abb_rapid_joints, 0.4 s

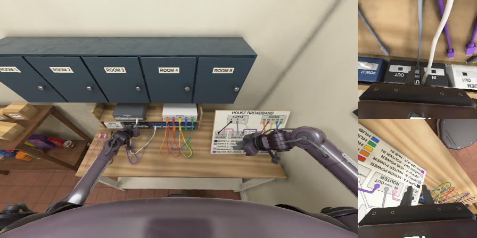R joints -22 64 11 117 -65 -14 57, 403 -310 184, 33 32 -89, -70 72 0, 25. L joints 3 26 -12 79 -11 -28 32, 599 308 52, 74 -2 -68, 2 100 0, 11. Torso joints 785. Base. Head 0 52. Camera 126 -1 769, 62 0 -79, 0 -100 0
T_ROB_R: MoveAbsJ [-21.8,63.9,10.8,117.5,-64.8,-14.0,56.6], vmax, fine, tool0;
T_ROB_R: g_MoveTo 25.0;
T_ROB_L: MoveAbsJ [2.6,26.0,-12.1,79.1,-11.3,-28.2,32.0], vmax, fine, tool0;
T_ROB_L: g_MoveTo 11.0;
Set_torso [784.7];
Set_base [0.0,0.0,0.0];
Set_head [-0.1,52.0];

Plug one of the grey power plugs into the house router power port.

T_ROB_R: MoveAbsJ [-20.8,64.1,9.9,117.1,-64.9,-13.9,56.7], vmax, fine, tool0;
T_ROB_L: MoveAbsJ [5.0,25.3,-12.6,76.4,-11.4,-27.8,31.5], vmax, fine, tool0;
T_ROB_L: g_MoveTo 0.0;
Set_base [0.2,0.0,0.0];
